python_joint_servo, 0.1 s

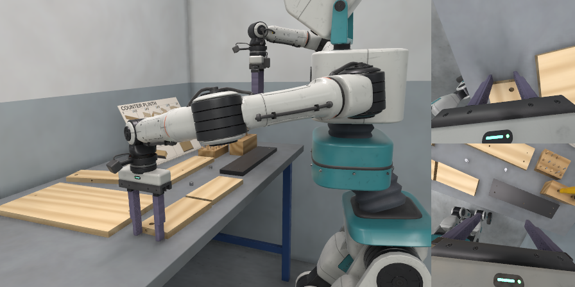R joints -8 114 30 113 -60 99 -147, 343 -375 286, 0 0 -100, 0 -100 0, 128. L joints 84 41 -97 81 -92 79 -64, 532 256 14, 0 0 -100, 97 -24 0, 60. Torso joints 316. Base. Camera 146 1008 420, 25 -94 -21, -97 -25 -3
right.servo_j([-0.140, 1.983, 0.520, 1.968, -1.048, 1.721, -2.565])
right.gripper.move(0.128)
left.servo_j([1.473, 0.720, -1.698, 1.413, -1.614, 1.371, -1.115])
left.gripper.move(0.060)
torso.move(0.316)
base.move(0.000, 0.000, 0.000)

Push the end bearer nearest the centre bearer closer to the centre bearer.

left.servo_j([1.479, 0.729, -1.694, 1.403, -1.607, 1.379, -1.135])
